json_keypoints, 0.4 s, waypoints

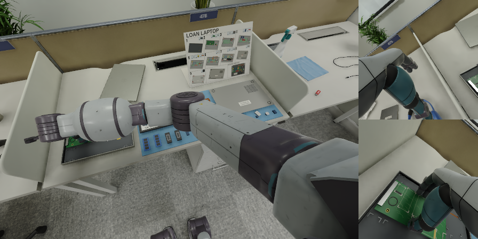R 635 329 786, -1 1 -100, 100 0 -1, 73, tips 21 11 153, 30 102 154, 6 106 154. L 642 580 1023, 0 0 -100, -100 0 0, 119, tips 21 13 152, 30 -130 154, 6 -130 154. Base. Head -17 58. Camera 182 -20 1428, 51 -15 -85, -29 -96 0
{"right": {"points": [636.8, 327.7, 905.5, 588.7, 328.5, 786.2, 681.5, 328.8, 784.9], "thumb": [21.4, 10.5, 153.2], "index": [29.8, 102.1, 154.4], "middle": [5.7, 105.5, 154.5]}, "left": {"points": [641.7, 579.8, 1143.1, 572.2, 579.8, 1023.1, 711.2, 579.8, 1023.1], "thumb": [21.4, 13.5, 151.9], "index": [29.9, -129.6, 153.6], "middle": [5.8, -130.1, 154.5]}, "base": [0.0, 0.0, 0.000], "head": [-0.290, 1.009]}

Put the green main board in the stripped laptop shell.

{"right": {"points": [635.9, 327.7, 900.4, 596.0, 328.6, 780.7, 673.9, 328.9, 780.1], "thumb": [22.2, 26.1, 152.1], "index": [29.7, 93.5, 153.6], "middle": [5.7, 99.4, 153.7]}, "left": {"points": [641.7, 580.0, 1143.1, 572.2, 580.0, 1023.0, 711.2, 580.1, 1023.1]}, "base": [0.1, 0.4, 0.000]}
